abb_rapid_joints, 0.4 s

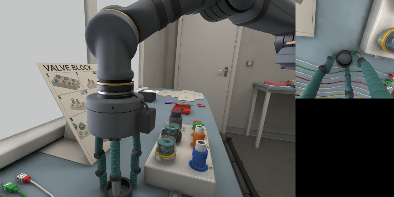R joints -10 -25 71 52 -18 67 -127, 620 312 17, -1 0 -100, -59 -81 1, 58. Torso joints 773. Camera 496 542 269, 27 -94 -22, -96 -28 3
MoveAbsJ [-10.4,-24.6,71.1,52.2,-18.1,67.0,-127.3], vmax, fine, tool0;
g_MoveTo 58.2;
Set_torso [773.2];

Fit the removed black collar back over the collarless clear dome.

MoveAbsJ [-10.1,-24.9,69.8,52.8,-18.5,67.9,-131.2], vmax, fine, tool0;
g_MoveTo 47.8;
